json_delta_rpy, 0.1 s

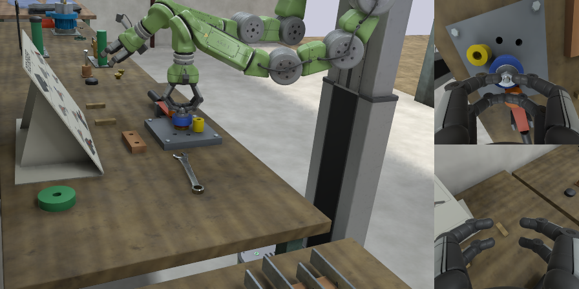R 706 -285 1060, 58 -46 -67, -62 -79 0, 39, tips 19 -27 130, 18 28 130, -18 27 130, -18 -28 130. L 548 -13 961, 0 -1 -100, 96 -28 0, 12, tips 19 14 130, 18 -14 131, -18 -7 130, -18 4 130. Base. Camera 1017 1225 1424, -40 -83 -39, -91 41 7

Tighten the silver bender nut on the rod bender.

{"left": {"position": {"x": -2.8, "y": 2.0, "z": 0.0}, "rotation": {"roll": 0.0, "pitch": 0.0, "yaw": -11.9}, "grip": 0.00, "index": {"index_x": 0.0, "index_y": 1.0, "index_z": -0.9}}}
